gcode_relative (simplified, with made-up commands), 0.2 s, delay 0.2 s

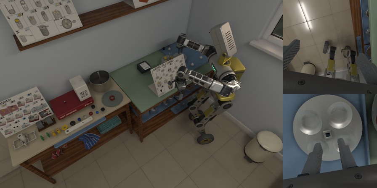R 202 -612 892, 0 1 -100, 90 43 1, 31. L 489 231 1166, 0 0 -100, 0 -100 0, 110. Base. Camera 839 1038 2154, -6 -64 -76, -99 12 -3

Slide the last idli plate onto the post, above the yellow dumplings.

T1 G91 G1 X-0.6 Y-0.1 Z-0.9 A-0.3 B-0.3 C0.0 S30.6
